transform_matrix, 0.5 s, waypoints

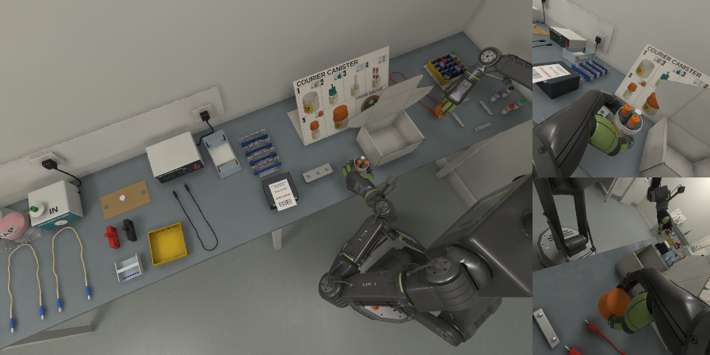R 406 -450 120, 9 0 -100, -18 98 -2, 49, tips 15 12 124, 24 77 125, 6 77 125, -10 42 56, -22 42 51. L 435 29 148, 44 -73 -52, -85 -52 2, 48, tips 15 -16 124, 24 -78 125, 6 -78 125, -10 -43 56, -22 -42 51. Base. Camera 264 553 1183, 32 -20 -93, -62 -79 -4
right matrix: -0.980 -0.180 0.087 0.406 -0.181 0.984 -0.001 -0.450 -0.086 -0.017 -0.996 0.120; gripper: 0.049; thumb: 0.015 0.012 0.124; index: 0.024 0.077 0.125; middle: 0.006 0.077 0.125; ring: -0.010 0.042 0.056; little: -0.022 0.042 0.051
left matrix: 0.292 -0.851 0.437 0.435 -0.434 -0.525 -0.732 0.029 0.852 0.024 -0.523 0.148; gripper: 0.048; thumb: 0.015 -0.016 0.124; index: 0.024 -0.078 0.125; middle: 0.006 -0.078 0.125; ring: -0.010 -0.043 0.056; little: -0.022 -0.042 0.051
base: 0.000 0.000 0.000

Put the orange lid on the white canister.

right matrix: -0.928 -0.338 0.153 0.380 -0.343 0.939 -0.004 -0.322 -0.142 -0.056 -0.988 0.196; gripper: 0.035; thumb: 0.017 0.043 0.118; index: 0.022 0.061 0.122; middle: 0.006 0.061 0.121; ring: -0.011 0.043 0.056; little: -0.021 0.041 0.052
left matrix: 0.293 -0.851 0.437 0.436 -0.433 -0.525 -0.733 0.030 0.853 0.025 -0.522 0.149; gripper: 0.033; thumb: 0.019 -0.056 0.111; index: 0.022 -0.057 0.121; middle: 0.005 -0.058 0.120
